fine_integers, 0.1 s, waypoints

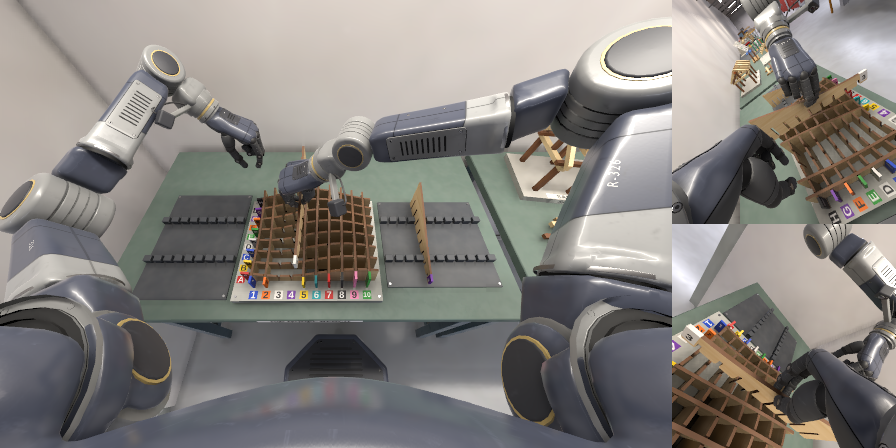R 455 92 221, 25 5 -97, 0 100 5, 1, tips 15 39 124, 24 54 125, 6 54 126, -10 42 56, -22 42 51. L 558 226 249, -5 0 -100, 0 100 0, 9, tips 15 -30 124, 15 -64 125, 6 -44 74, -10 -40 66, -22 -39 59. Base. Head 0 57. Camera 105 1 663, 54 0 -84, 0 -100 0
45471,9218,22128,74,28916,743,60,1472,3857,12429,2387,5419,12536,570,5415,12586,-976,4195,5595,-2188,4166,5080,55756,22616,24938,-7,-30892,-23,946,1477,-2956,12401,1525,-6412,12544,617,-4393,7437,-985,-4034,6593,-2168,-3900,5937,0,0,0,14,9997

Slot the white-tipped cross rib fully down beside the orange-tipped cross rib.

45264,15823,20910,-5,29346,-39,0,1686,5934,11637,2148,4533,12193,518,4440,12057,-988,4145,5649,-2071,3999,5239,55756,22625,24954,-6,-30892,-27,933,1487,-2939,12403,1448,-6425,12547,577,-4393,7335,-987,-4039,6608,-2075,-3908,5856,5,-12,1,-33,9944
